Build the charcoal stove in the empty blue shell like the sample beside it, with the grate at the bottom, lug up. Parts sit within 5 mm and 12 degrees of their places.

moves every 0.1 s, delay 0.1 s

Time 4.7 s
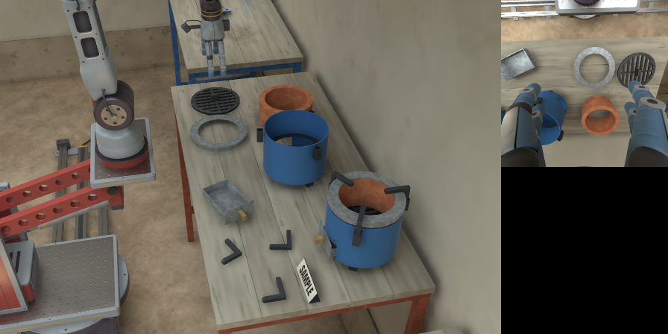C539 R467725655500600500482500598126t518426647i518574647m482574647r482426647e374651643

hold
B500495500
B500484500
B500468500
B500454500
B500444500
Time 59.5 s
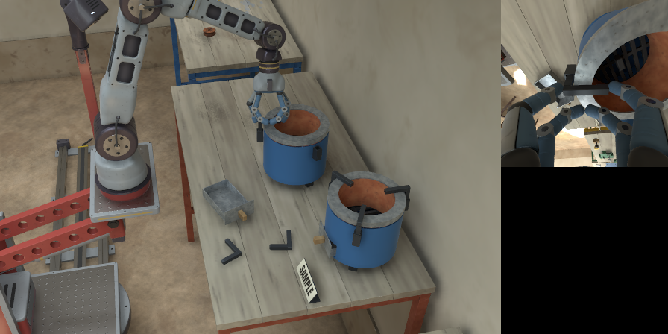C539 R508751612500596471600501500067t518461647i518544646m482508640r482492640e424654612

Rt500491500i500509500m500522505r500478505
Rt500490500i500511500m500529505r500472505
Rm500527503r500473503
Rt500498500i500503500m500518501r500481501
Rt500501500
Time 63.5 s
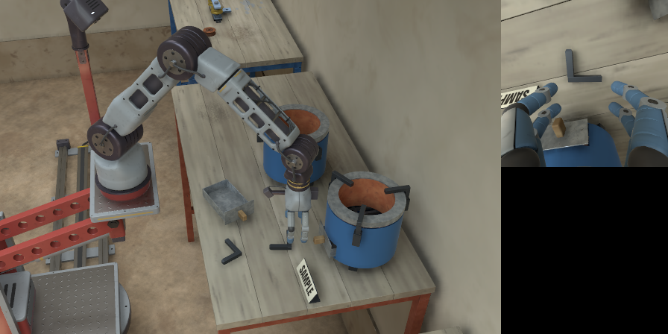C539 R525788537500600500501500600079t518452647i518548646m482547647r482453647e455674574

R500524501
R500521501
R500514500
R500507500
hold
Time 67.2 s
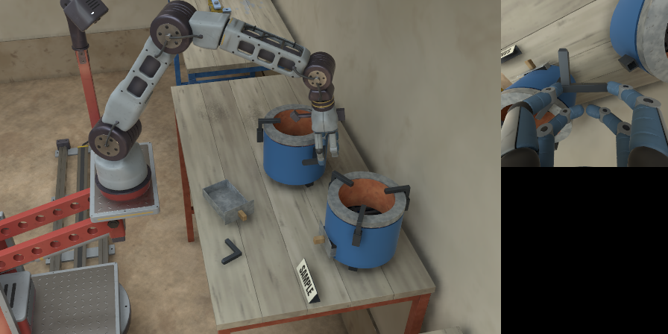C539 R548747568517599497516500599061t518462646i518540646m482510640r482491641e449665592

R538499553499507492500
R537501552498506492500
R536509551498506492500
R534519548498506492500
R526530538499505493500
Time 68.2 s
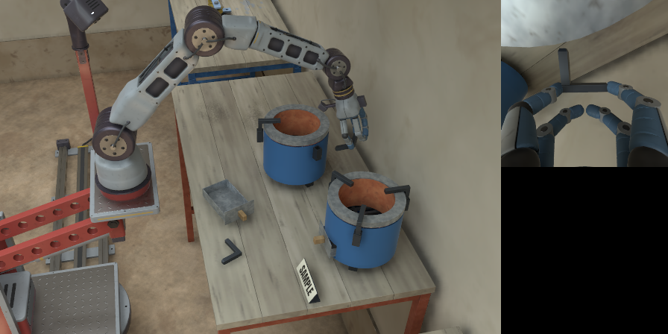C539 R577763606535593487533500594061t518462646i518540646m482510640r482491641e465677609

hold
hold
hold
R492496503
R486492506501501502500
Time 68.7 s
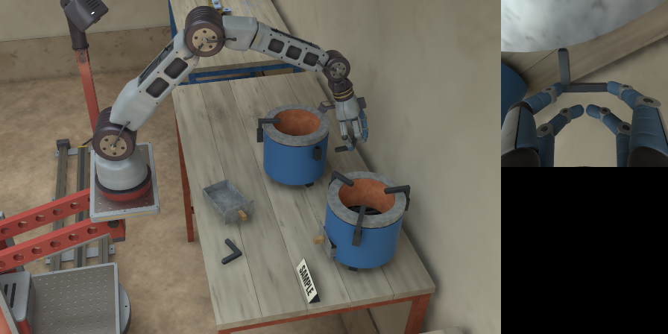C539 R577764606535593487533500595061t518462646i518540646m482510640r482491641e465677609

R484485507503501507500
R488483505504500513500
R489478503506500518500
R490479503507500522500
R489482504508500525500
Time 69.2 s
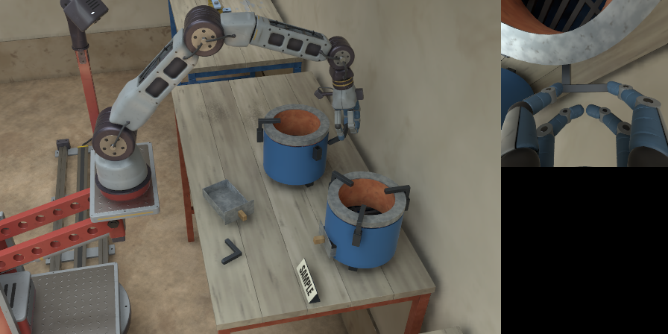C539 R569756609517598494533500594061t518462646i518540646m482510640r482491641e465676609

R489486504509500525500
R489491503508500523500
R491495503507500519500
R494496502503500510500
R498493500499500499500
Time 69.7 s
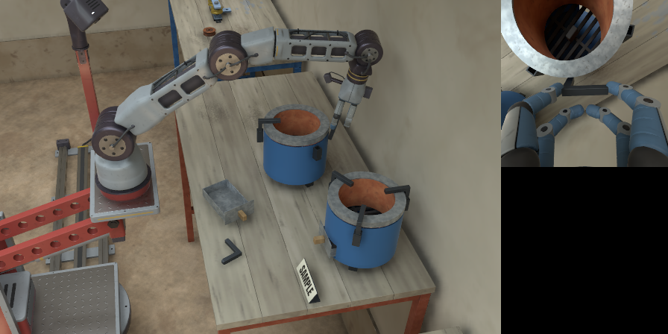C539 R563750611482598506533500594061t518462646i518540646m482510640r482491641e481693607

R499487500496500488500
R501484500494500480500
R501477499492500476500
R501474500492500477500
R500473499494499483500
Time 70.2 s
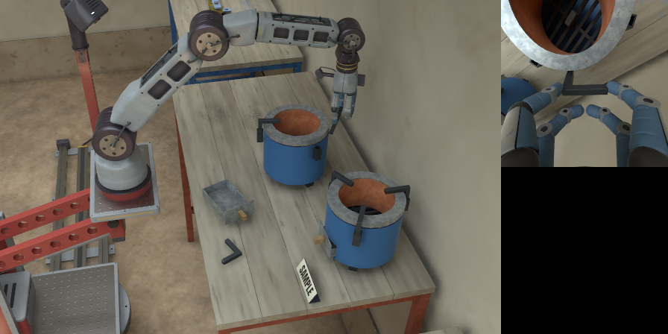C539 R564744611503600499533500594061t518462646i518540646m482510640r482491641e468679608

R497475498497496490500
R490484494498488495500
R481491489499478497500
R472498484500468497500
R466500480500462497500
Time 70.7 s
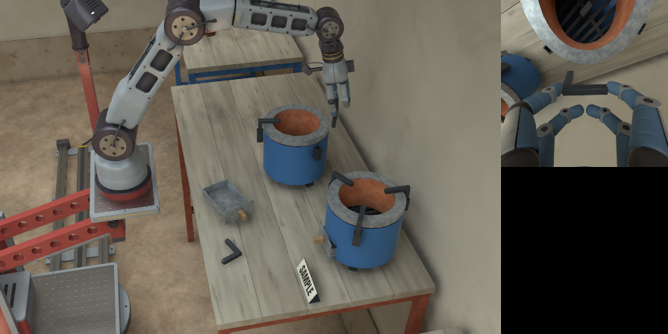C539 R561735608522598496517500599061t518462646i518540646m482510640r482491641e453667608

R464501480500461497500
R468504482500464498500
R476507486500472498500
R485512491500481499500
R492516496500490500500
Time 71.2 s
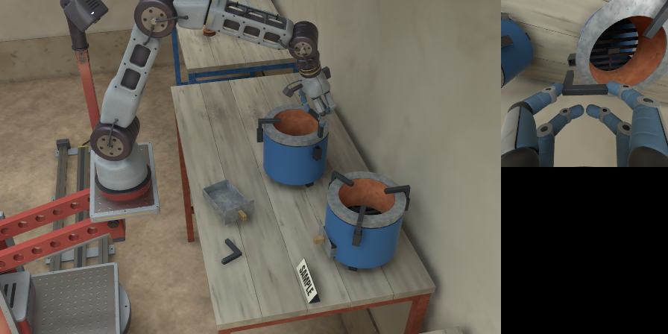C539 R544737600525596512454501589061t518462646i518540646m482510640r482491641e437659601

R497518498
R500512500
R500505500
hold
hold
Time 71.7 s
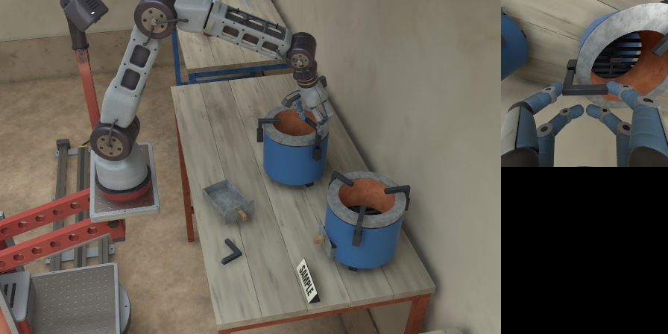C539 R543743599524596514449500586061t518462646i518540646m482510640r482491641e437659601

hold
R501501500501500499500
R501503500
R500505500501500499500
R500506500
R500508500
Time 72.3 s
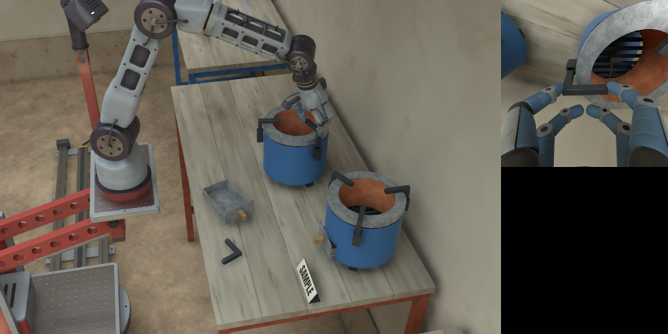C539 R543744599525596515449500586061t518462646i518540646m482510640r482491641e437659600

R500510500
R499511500
R499511500
R500509500
R500507500
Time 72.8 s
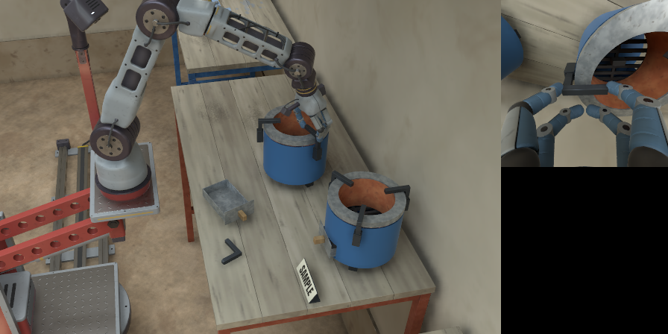C539 R543749599525596515449500586061t518462646i518540646m482510640r482491641e439659600

R500504500
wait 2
Rt500511499i500483498
Rt500499500i500499500
Ri500501500m500501500r500499500
hold
Rt500500499m500502500r500498500
Rt500499500i500501500m500502500r500498500
Rt500495500i500504500m500506501r500494501
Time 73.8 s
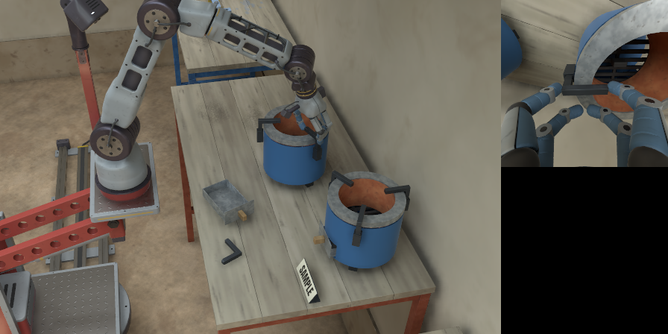C539 R543751599525596515449500586066t518460646i518542647m482511640r482490641e439660600

Rt500491500i500509500m500517504r500483504
Rt500490500i500510500m500526505r500475505
Rt500493500i500508500m500528504r500473504
Rt500497500i500504500m500520502r500479502
Rt500501500i500501500m500511501r500487501
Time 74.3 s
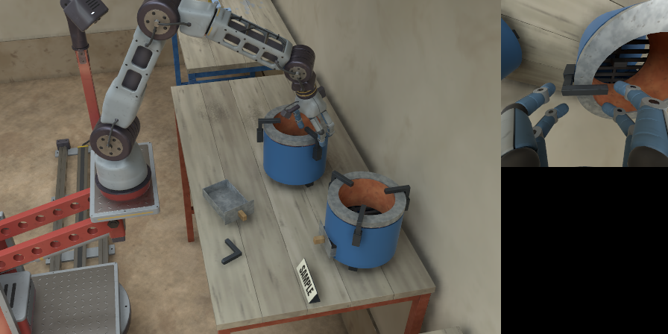C539 R543751599525596515449500586088t518449646i518553647m482539646r482462646e439660600

Ri500499500m500505500
Rt500502500i500498500
Rt500502500i500497500
Rt500503500i500497500m500501500
Ri500497500
Ri500497500
hold
R500495500
R500485500
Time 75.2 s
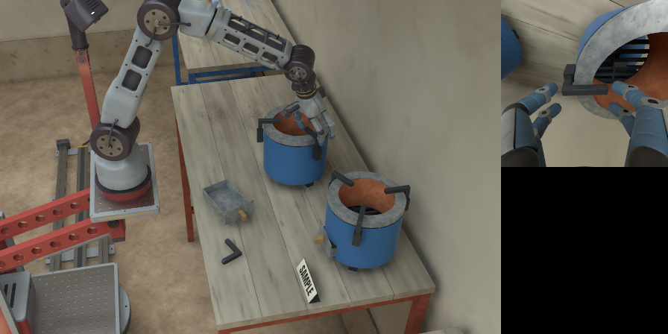C539 R543751599525596515449500586080t518453646i518548647m482547646r482453647e439660600

R497476497
R492474490499500501500
R482482479498499502500
R472498467498499504500
R465514459497499505500
